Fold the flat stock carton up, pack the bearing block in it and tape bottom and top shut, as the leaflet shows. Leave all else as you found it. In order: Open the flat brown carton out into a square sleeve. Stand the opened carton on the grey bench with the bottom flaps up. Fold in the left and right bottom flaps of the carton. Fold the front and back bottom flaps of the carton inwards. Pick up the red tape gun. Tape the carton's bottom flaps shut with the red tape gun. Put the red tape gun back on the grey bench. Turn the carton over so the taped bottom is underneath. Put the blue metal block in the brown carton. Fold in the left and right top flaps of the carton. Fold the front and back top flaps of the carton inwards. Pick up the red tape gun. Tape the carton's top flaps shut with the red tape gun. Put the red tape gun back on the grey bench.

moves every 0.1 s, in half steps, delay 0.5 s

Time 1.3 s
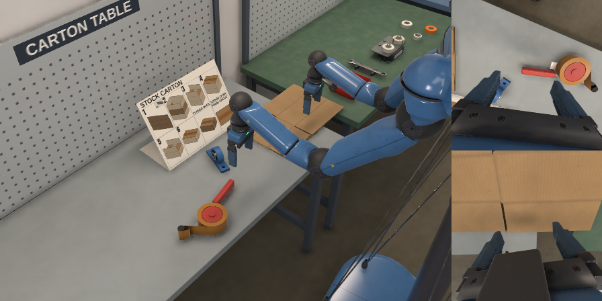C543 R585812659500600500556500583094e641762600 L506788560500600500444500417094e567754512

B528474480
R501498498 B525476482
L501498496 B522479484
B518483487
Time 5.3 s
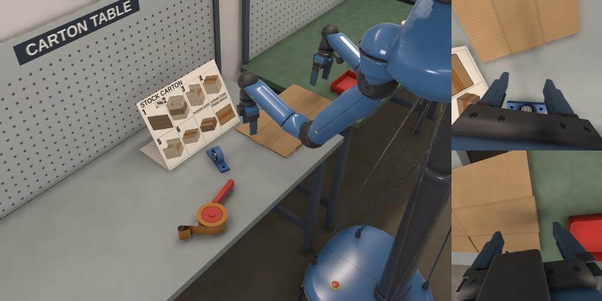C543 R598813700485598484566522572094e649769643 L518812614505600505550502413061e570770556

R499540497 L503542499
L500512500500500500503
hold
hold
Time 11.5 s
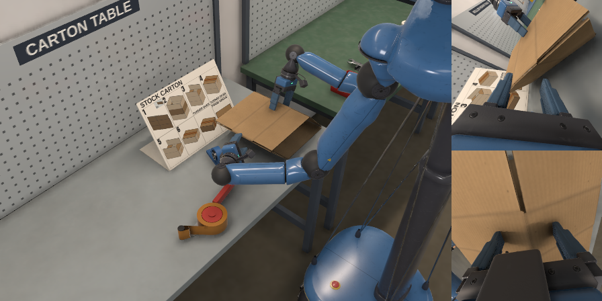C543 R548807644476593473562536570094e632769625 L508801586530516594526593476052e568775526

L502498501500500500495
hold
L500500500
L500500500500500500505
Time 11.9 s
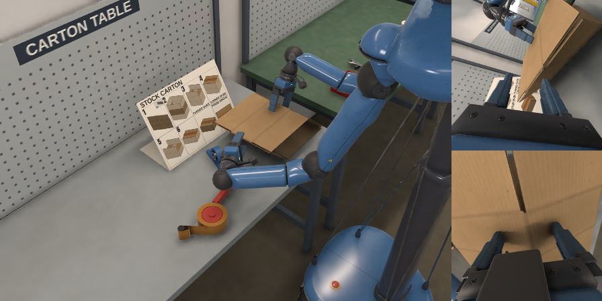C543 R547808643477594474563535570094e631769625 L508798584529507595513599488053e569775525

L500500500
hold
hold
R503496503499500502500
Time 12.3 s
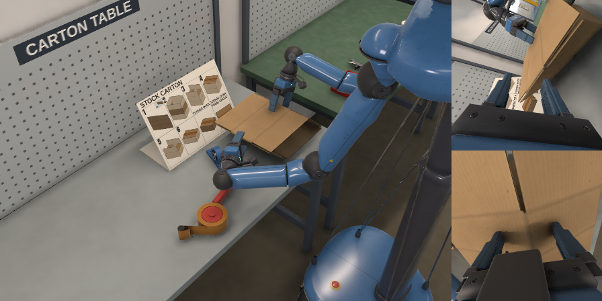C543 R547808643477594474563535570094e631769625 L508797584529507595513599489055e569776525

R508492507497500503500
R512488513494500504500
R517486519492500506500
R523480525490500509500
R527478531490500511500
R531478534488500511500
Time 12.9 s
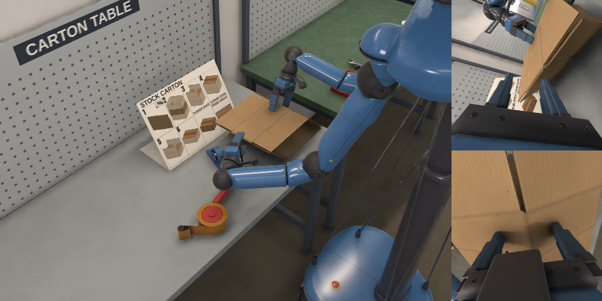C543 R548807643476593474562536570094e632769625 L508798584529507595513599489050e569776525

R534478537486500510500 L501500503
R534478537485500514500 L505502510
R532478536481500519500 L510504520500502500503
R528478535475506523500 L517506531
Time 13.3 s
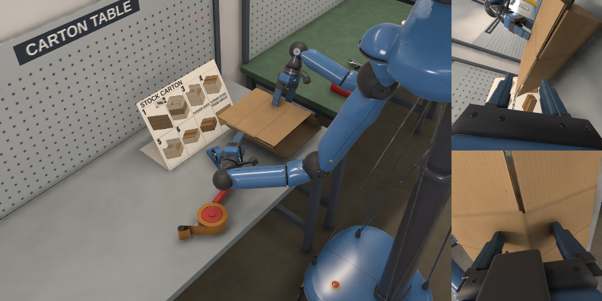C543 R552803648471590467560544567094e636770628 L508798584529507595513599489050e569776525

R526480534472512526500 L522508541502500501497
R525484532468520531500 L528510554
R523488531464526536486 L531510564501500503493
R524494529463530538500 L532512566
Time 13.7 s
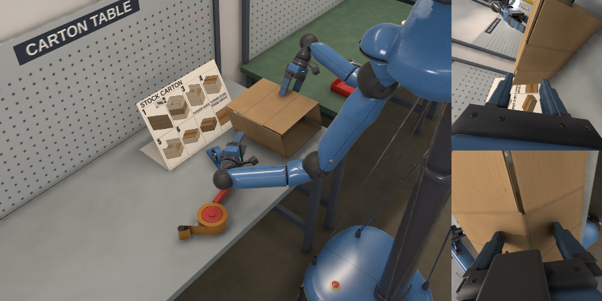C543 R560797657460580456553560560094e642771632 L509798586530507595513599489050e569776526

R522500527463532538471 L531512564501500503497
R521506524463532538500 L530512561
R519508519464530536485 L527512556502498501500
R514508513471526530500 L525510549
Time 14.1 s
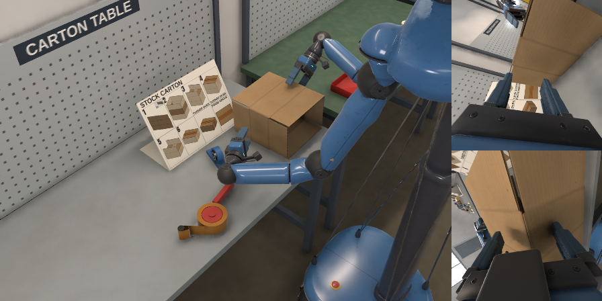C543 R564794663440560447545580540094e651774633 L514800596530507595512599489053e574777529

R510506508478520522500 L524506540
R502504501487510512500 L521502531
R496500494 L519500524
L512500513
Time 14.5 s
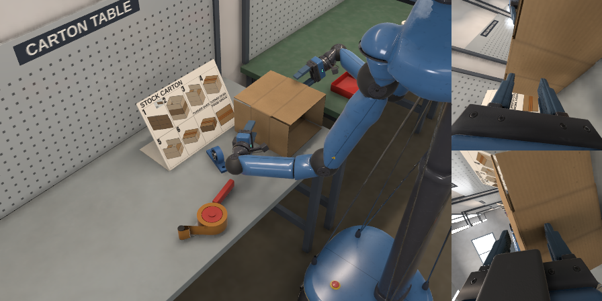C543 R569794669416524452524597506058e660778628 L521803610530506595510599490045e577778532

hold
hold
R488478492492498493500 L506478506493502491500
R483456494483498483500 L504454508485502482500
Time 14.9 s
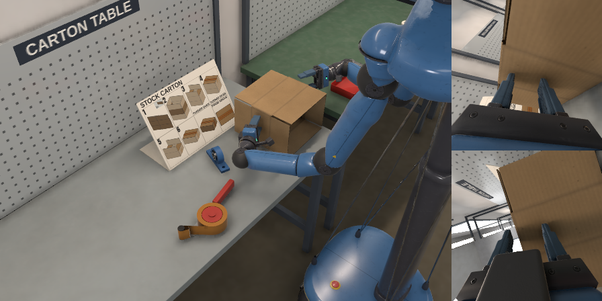C543 R571796671408506461510599490056e663779625 L525804618529506596510599491045e580778533

R480450497475500474500 L502448507477502475500
R477456498470500471500 L500452506473502469500
R475460500465500467500 L497456508468500464500
R472468501464498464500 L499462508467500461500
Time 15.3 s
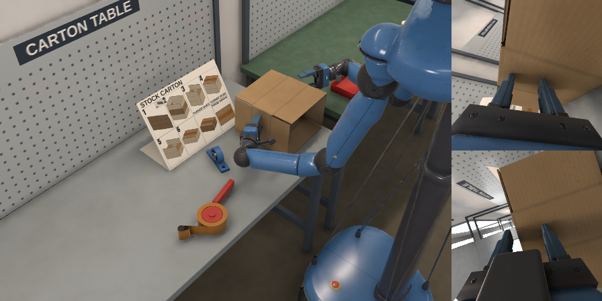C543 R571794671408508461513599489056e663779625 L526802619529507595513598488045e580779533

R475478500463498462500 L499470508467502461500
R475488498463500462500 L500478506465502460500
R478498497463500462500 L501486504465502460500
R480504495463500462500 L502494505465502460500
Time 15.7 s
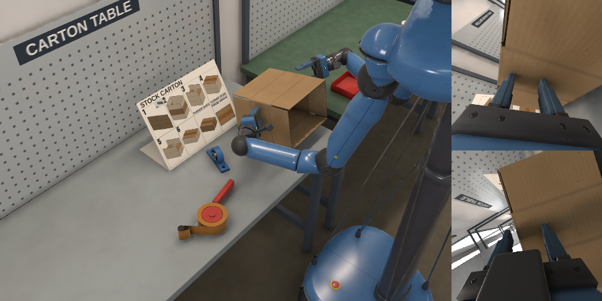C543 R568785673411518459531591473056e660777628 L524793619531518593531591472045e579778534

R482514492464502462500 L502504505465500460500
R484526490465502460500 L503514503465500460500
R484534490463502460500 L506520502465502460500
R487540489464502462500 L506526500465502460500
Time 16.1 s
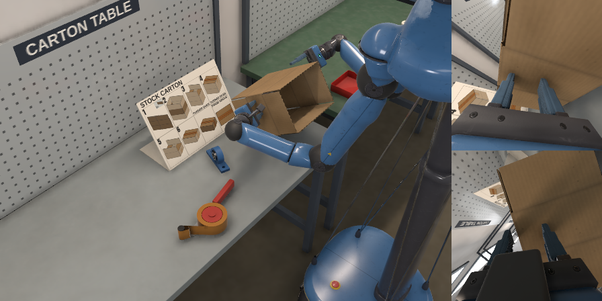C543 R564782675420533450558564449056e653773637 L522787619540533586557564449045e572776537

R490548486466500463500 L506534500467502461500
R491552484468502464500 L508540501468500464500
R493552485473502469500 L509542499473500469500
R494550485479502476500 L511540500480502478500
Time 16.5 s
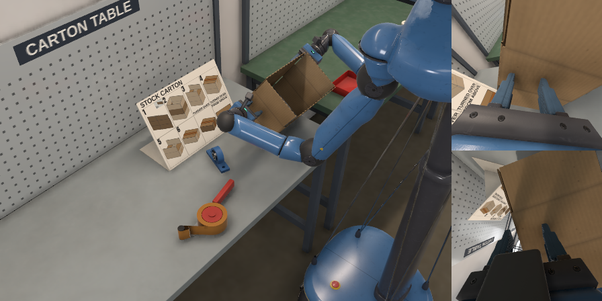C543 R562787675431541440572529436056e647768644 L522789618551541576571529436045e564772541

R494538487488502485500 L509532503488502487500
R493524489 L509522505
R493512491 L509512505
L509504505500500500500
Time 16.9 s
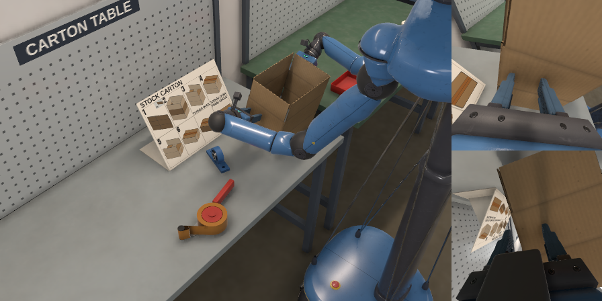C543 R562796674441542431575498434056e642763650 L521796617561542567575498433045e558768544

hold
L507502509
R496508494 L506502508
R504506501 L498500499
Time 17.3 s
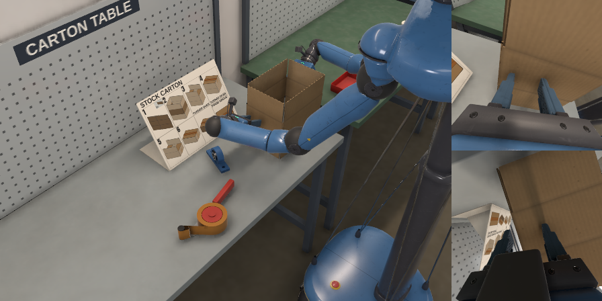C543 R562802673444541428574486435056e640760652 L521802616565542563574486434045e555766546

R514502513 L488496487
R531486534504500499500 L469484468499496502500
R541472546508498503505 L458472456501494504506
R540462531525488513500 L467468467502492507500
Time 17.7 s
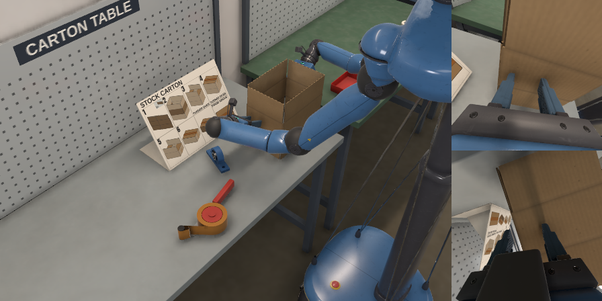C543 R562802673444541428574486434056e640760652 L522802616565542563573486434045e555766546

R534458512547476523510 L479466486504492508513
R527458501558472529500 L490468499502496507500
R522460499562472530516 L492470506501498509508
R519460500565474531500 L493470508501498509500
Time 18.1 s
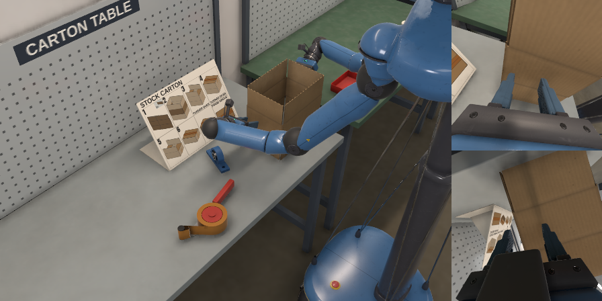C543 R569799681444543429575491435056e643760654 L515798610562543566576488436045e553765543

R519458500565476531505 L493470508502498507507
R519456500566474529500 L495470509502498507500
R519454500565472527506 L495470509502498507507
R519454500566472523500 L494468506502498507500
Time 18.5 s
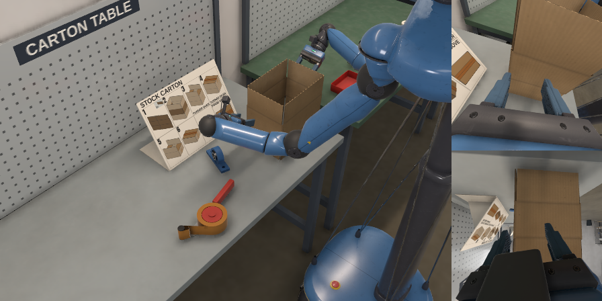C543 R574791681446559440584528453072e647766649 L512792609557546568578493438065e554766542

R519454500567470521505 L492468506502498507508
R519452500566470517500 L493468508502498507500
R519452500565470514506 L493468508502498507507
R521452501564470510500 L493468508502498507500
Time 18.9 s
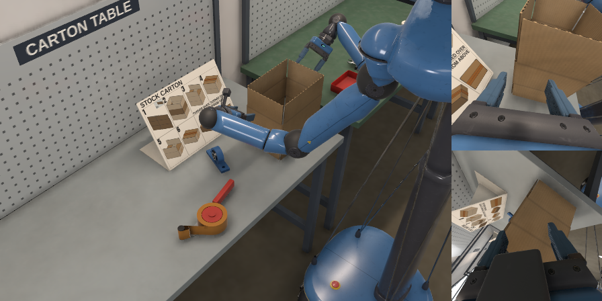C543 R579780681440573466577563500083e651771641 L511785611553548570580499440079e554766542

R521454501561472506500 L495472507502498507500
R513470500537484502500 L499482504501500504500
R503492499513494500500 L499494502
hold
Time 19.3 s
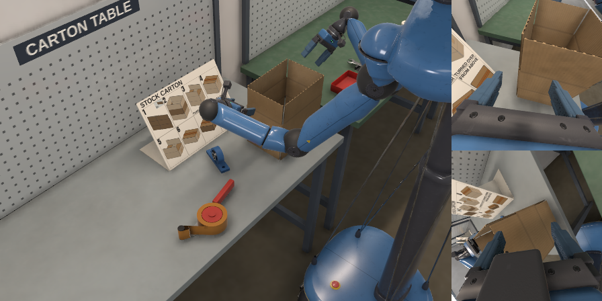C543 R583771681437576487566562543094e654774635 L509778613550550571581504441094e553765543

hold
R473500463494498498500 L505500504
R448498425493496495500 L512500508498502499500
R438498411493494495500 L514500509
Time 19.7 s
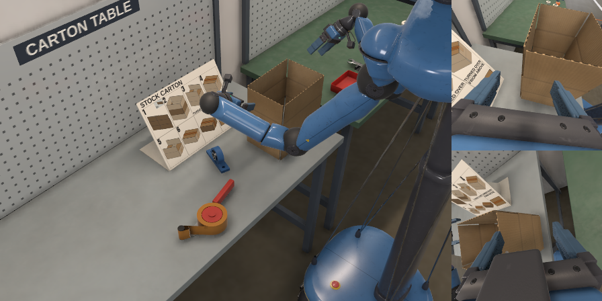C543 R586764681435576502557547568094e655775632 L509775614548551571581507441094e552765544

R439500413493496495500 L514500509499502497500
R447500428495498496500 L518500515499504497500
R456500444499498497500 L524500523497508497500
R465504456503498497500 L530502529497508497500
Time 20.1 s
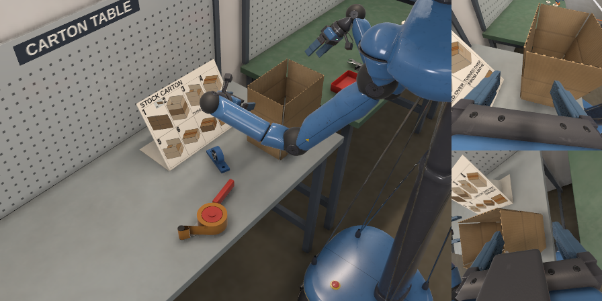C543 R580765674437577499557548567094e653775630 L510775615548552571580506441094e553765544

R466506463505498493500 L533504533496506499500
R468510464505498491500 L535506533496506499500
R468514464506498489500 L533510533497508497500
R468520464506498489500 L528514529
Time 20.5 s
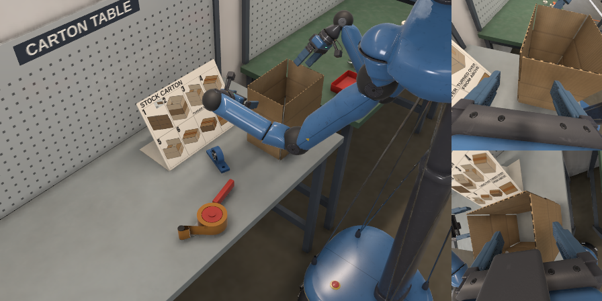C543 R567765656440580495557547567094e647775626 L514775619553552567578503437094e554765546

R469528466505498487500 L523516525
R474534470505498485500 L518520521
R476538472505498485500 L515522518
R478544478508498484500 L514526515
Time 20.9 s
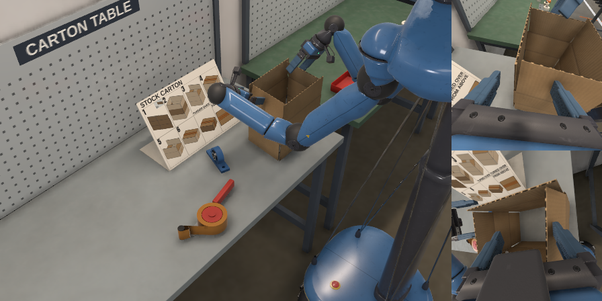C543 R560768649446584499559539570094e642774622 L521777626557553563574500433094e555765550

R481548481509498480500 L510530514
R484548486510500478500 L507530511
R486548491511500481500 L504526508499498502500
R489548494511500481500 L502524505
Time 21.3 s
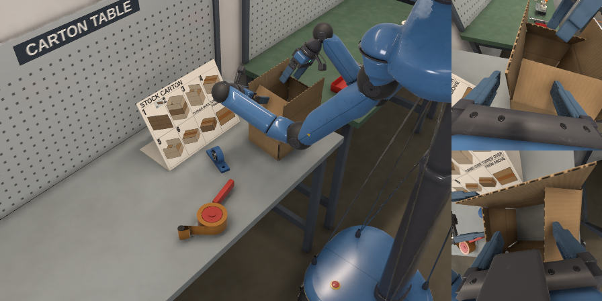C543 R555774643455589502562530572094e638773619 L525780629557553563574500432094e557765552

R493544495509500480500 L502520505502498501479
R496528499504500489500 L495502507508498496500
L488480511511500491460
R500504500500500500500 L486468510514500490460
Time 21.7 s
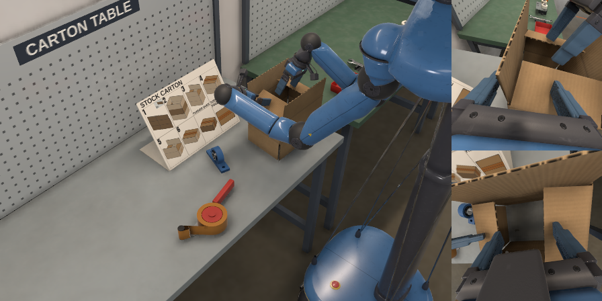C543 R552783640470595511566512574094e634771616 L526784631557553563574500433094e559766552

L488466511515500488460
L486466510515500488460
L486468510512500489460
L492482506507500492468
